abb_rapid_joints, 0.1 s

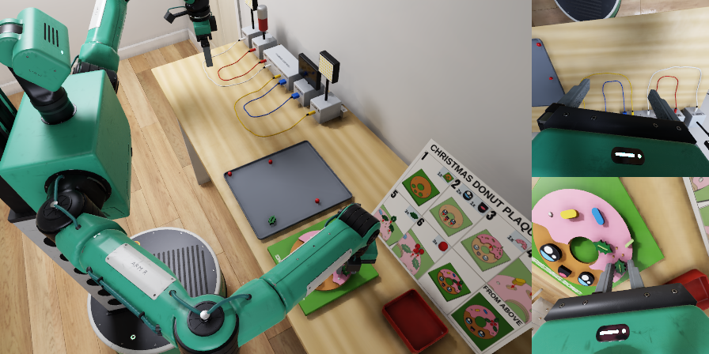R joints 97 52 -105 83 -84 81 -47, 660 -383 41, -1 0 -100, 98 -22 -1, 27. L joints 147 69 -123 122 117 -98 49, 421 353 260, 0 0 -100, 0 100 0, 110. Torso joints 561. Base. Camera 425 -756 925, 9 63 -77, 98 -20 -6
T_ROB_R: MoveAbsJ [96.8,51.6,-105.0,82.9,-84.4,81.1,-47.2], vmax, fine, tool0;
T_ROB_R: g_MoveTo 27.0;
T_ROB_L: MoveAbsJ [147.1,69.2,-123.3,122.2,116.6,-98.1,49.3], vmax, fine, tool0;
T_ROB_L: g_MoveTo 110.0;
Set_torso [561.2];
Set_base [0.0,0.0,0.0];

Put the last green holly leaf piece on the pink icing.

T_ROB_R: MoveAbsJ [97.2,51.6,-104.8,83.0,-84.2,81.6,-47.2], vmax, fine, tool0;
T_ROB_R: g_MoveTo 34.0;
Set_base [-0.1,0.1,0.0];
